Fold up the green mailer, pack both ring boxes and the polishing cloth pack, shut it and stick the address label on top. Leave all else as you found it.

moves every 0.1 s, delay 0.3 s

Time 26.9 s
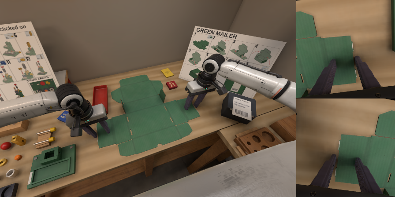C551 R552635347494600498405494468048e607563293 L444635311506600503406507467048e385548262 E483551

R490490497 L510489503
R489483496499499503507 L511482503
R485478495499499504500 L514477504501501496500
R481477494498500506500 L519475506502501494507
R476478492497499509500 L523476507503500491500
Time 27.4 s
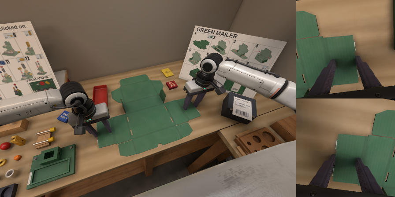C551 R551633346496600498405496469051e606563294 L445634311504600501406504467051e387547263 E483551

R472481491496499512500 L527479509504500488500
R470486490495499514500 L530485510505500486500
R469492490495499515500 L530491510505500485500
R471499490495500514500 L528499509504501486500
R472506491496500512500 L527505509504501488500
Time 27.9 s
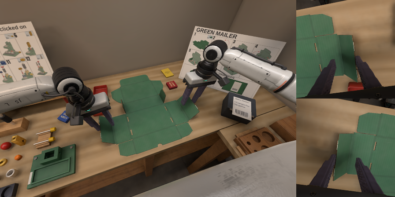C551 R544621345488599496406487469050e606560296 L452621314512599504406513468050e386543264 E483551

R479511493497500507500 L521511507
R489516497500500500500 L510515504500500500500
R503517501503500493500e496501504 L496517499497499508500
R515511505505499486500e496496507 L485512495495499514500e512490513
R525507508506500482500 L477508492494500518500
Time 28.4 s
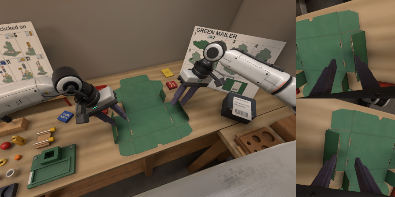C551 R530618340468594489411466470046e605563295 L467618319532594511411534470047e387548264 E483551

R527506509506500481500 L473506491494500519500
R521504508505500485460 L479504493495500515460
R509501504503500493460 L490501497498500507460
R502499501501500499460 L498499499499500502460
R500500499500500500464 L500500499500500500462
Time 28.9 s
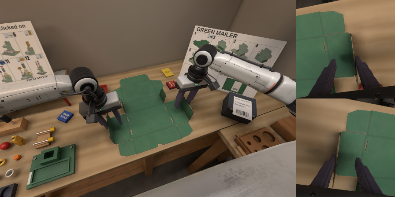C551 R538624342494600498405494468048e602562298 L458624315506600502406507468048e394543270 E483551

hold
hold
R497496499500500499500 L502496501499500501500
R495489499501500497500 L505489502498500504500
R491482498502500495500 L509481504498500505500
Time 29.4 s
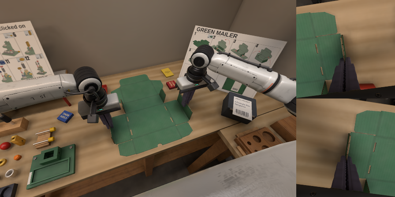C551 R541625343500600501405501468002e601562299 L455625314500600500405500467002e395542271 E483551

R485476497502500495500 L513475506498500505500
R479474495501500496500e481492516 L518474508499500504500
R474476494501500497500e479485519 L523476510499500502500
R476483494500500499500e484484516 L522482511500500500500
R482491497e491489509 L516491509
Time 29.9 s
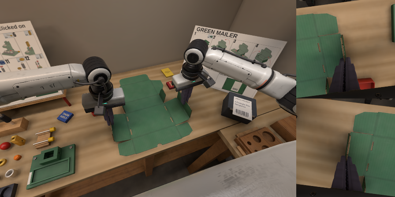C551 R539617343510599503406510469002e596561303 L457617315490599497406489468002e402538276 E483551

R494501501497500507500e507495498 L502501505502500494500
R510511506495500513500 L487510500504500487500
R518517508493500519500 L479516496506500481500
R517519507492500522500 L480518496507500478500
R512514505494500517518 L487514498505500482518
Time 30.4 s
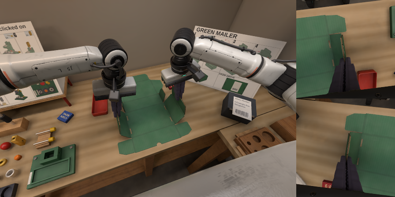C551 R531609342513599505406513469002e590554309 L463610319487599496406487469002e410534280 E483551

R504507502497500509500 L496506500503500491500
hold
hold
hold
hold
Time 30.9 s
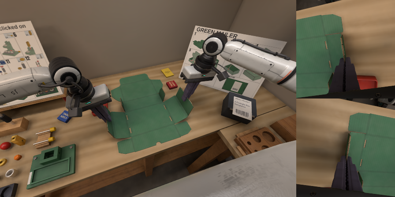C551 R539616345485599495406484469002e606554298 L454616317515599505406516469002e387541265 E483551

R504498489500500499528 L503498489499500501528
R511495469501500497500 L509495468499500502500
R515494455501500496500 L514495455499500504500
R513497451501500496500 L518498452498500504500
R503510459501500496500 L522510465498500504500
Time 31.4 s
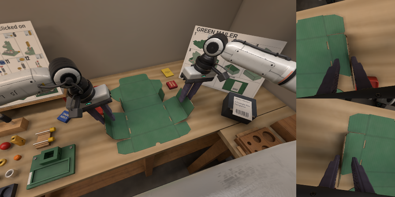C551 R539616344483598495406483469030e607554297 L455616316516599505406517469030e387541264 E483551

R489528472501500496500 L526528484498500504500
R486530485500500496500 L521530496498500504500
R492516494 L510515501
L502503500
hold
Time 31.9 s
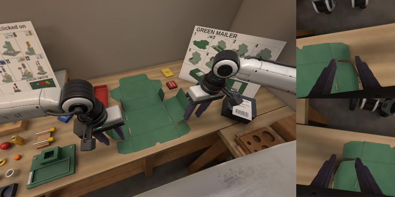C551 R542620321492600498405492469048e615552289 L466620296508600503405509469048e391543268 E483551

hold
hold
hold
hold
R500500501
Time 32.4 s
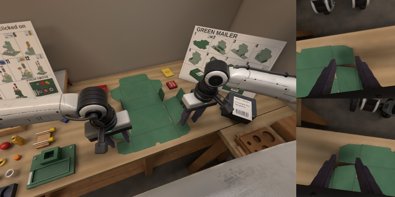C551 R540624319494600498405493469048e613555290 L469624296506600502405507469048e394545270 E483551

hold
R500500500
hold
R500503500 L500502500
R500516500 L499516500
R499529499 L499529500
R499528499 L500528500
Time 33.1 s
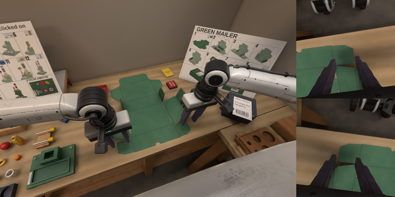C551 R540624319494600498405493469048e613555290 L469624296506600502405507469048e394545270 E483551

R499519500 L500519500
R498509500 L501510500
R496503498 L504503501
R493503497 L507503502
R491502496 L510502503
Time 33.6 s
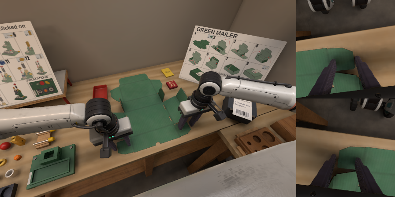C551 R540634319494600497405493469048e612559289 L469634296506600502405507469048e395551269 E483551

R491498496e499498503 L510498503
R494493497 L506493502
R492486497 L508486502
R490482496499500503500 L510481502501500497500
R486479495499500505500 L514478504502500495500
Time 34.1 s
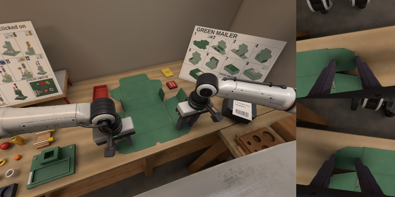C551 R538635319496600498405495469050e610560291 L470635296504600501405505469050e398551271 E483551

R482478494498499506500 L518477505502500493500e500490502
R477479492497499509500 L523478507503500490507
R474483491496500513500 L526482508504500488500
R472489491495500515500 L528488509505500486500
R471495491495499515500 L529494509505501485500
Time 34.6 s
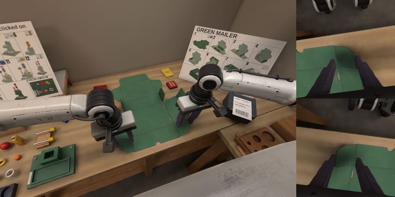C551 R536626318494600498405493470051e610557293 L472627297506600502405507468051e398547272 E483551

R472503491495499513500 L527503509504501487500
R474510492496500511500 L525510508503500489500
R480521494497500507500 L520521506502500493500
R487530496498500504500 L513530504500500497500
R492525497 L508525503501500498500
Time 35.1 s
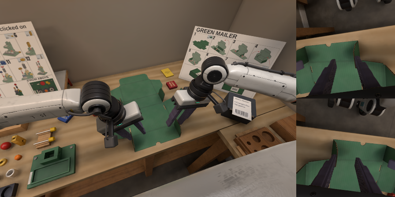C551 R523618314473596492409472470047e610557293 L485618302527596510409529470048e396548272 E483551

R499521499 L502521500
R501513500 L499513500
R502503500501500499500 L498503500
R510489503502500496500 L489489497499500503500
R521477507502500493500 L479479493497500507500
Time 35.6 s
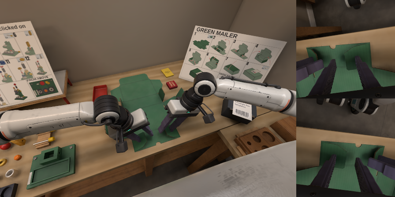C551 R515630311464593488412462471048e608563291 L493630304535593512412537471048e400557270 E483551

R530469511503500489500 L470479490496500511500
R532468513503502487500 L467485486495500514500
R513475516497514492500 L482495477495500514500
R490485517489526498500 L501502468496500512500
R477493516486531501500 L510505465496500511500
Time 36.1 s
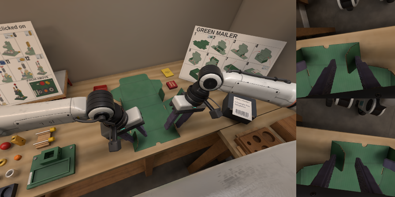C551 R523622314474596491409473470048e610558291 L485624301526596509409528470048e397551270 E483551

R472497514486531502500 L510505467497500511460
R471500512487531502500e480508513 L506506480498500507460
R471502511487532502500e483507510 L502507494499500502460
R470506508487532502500
R471509505487532502500 L500501500500500500472
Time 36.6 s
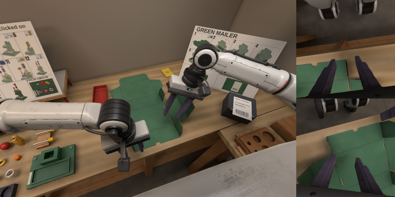C551 R521614322476596486403477511048e602560298 L483624287506600502405506468048e406547277 E483551

R472512502488532502500 L500500500
R473515500488532502500
R474517499487532502500
R476516499488529502500
R485509499493518502500
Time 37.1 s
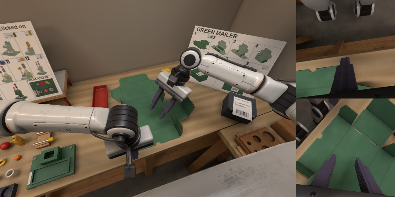C551 R503618326461590481434487574048e594566302 L484626284501600501405502468000e408548278 E483551

R495502500498506501500
hold
R500500500500500500500
hold
R500503500
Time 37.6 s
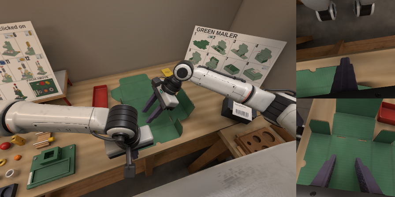C551 R493624326451586484469500595048e592572300 L484626284501600501405502468000e408548278 E483551

R500514500 L499501502
R500525500500499500500 L499502504
R500526500 L499502505
R500521500 L498501506
R500514500 L498502507
R501513500 L498501508
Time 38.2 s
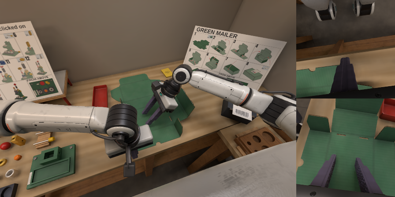C551 R493630326451586483468500595048e591574299 L483626284501600501405502468000e408548278 E483551

R501514500 L497496510
L496489513
L494485517
L492484522
R501514499 L490486529
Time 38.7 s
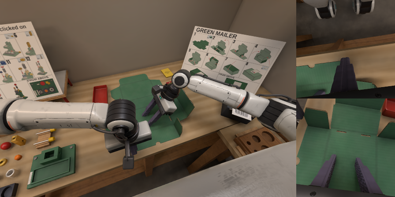C551 R493634326450585483468500595048e590575298 L482626289501600501405502468000e407548278 E483551

L488491534
L487498538
L487506536
L489512529
L491511523
